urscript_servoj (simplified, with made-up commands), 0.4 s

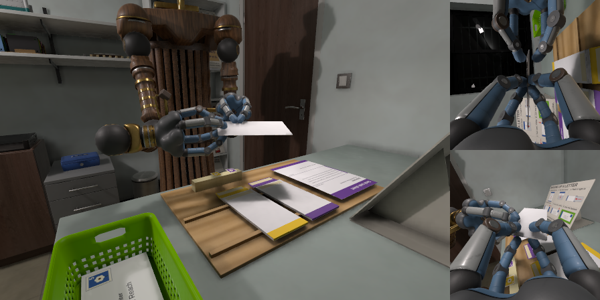R joints -11 26 30 81 82 -105 73, 721 -60 223, 6 100 3, 52 -1 -86, 29, tips 0 -25 179, 25 0 179, 0 24 179, -25 0 179. L joints -43 -5 20 127 -4 -41 51, 696 9 239, 93 -33 -16, -34 -63 -69, 8, tips 0 20 174, 7 3 176, -4 -7 176, -16 4 171. Torso joints 393. Base. Camera 1309 -275 330, -90 35 -26, 37 93 -2
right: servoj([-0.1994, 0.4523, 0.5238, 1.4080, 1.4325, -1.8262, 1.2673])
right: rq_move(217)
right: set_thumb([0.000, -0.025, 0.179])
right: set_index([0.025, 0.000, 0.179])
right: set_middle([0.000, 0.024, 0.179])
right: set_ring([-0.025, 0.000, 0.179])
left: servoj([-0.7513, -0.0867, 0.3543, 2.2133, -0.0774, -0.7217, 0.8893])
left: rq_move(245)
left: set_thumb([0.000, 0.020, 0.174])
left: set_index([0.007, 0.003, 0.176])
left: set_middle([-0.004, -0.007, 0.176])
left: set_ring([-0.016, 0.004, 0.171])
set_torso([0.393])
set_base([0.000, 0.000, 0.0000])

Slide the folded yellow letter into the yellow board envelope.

right: servoj([-0.2129, 0.4483, 0.5198, 1.4133, 1.4313, -1.8065, 1.2672])
right: rq_move(238)
right: set_thumb([0.000, -0.017, 0.179])
right: set_index([0.017, 0.000, 0.179])
right: set_middle([0.000, 0.014, 0.178])
right: set_ring([-0.016, 0.000, 0.179])
left: rq_move(255)
left: set_thumb([0.000, 0.018, 0.173])
left: set_index([-0.008, 0.000, 0.166])
left: set_middle([0.000, 0.007, 0.166])
left: set_ring([-0.013, -0.002, 0.170])
set_base([0.000, 0.000, -0.0002])
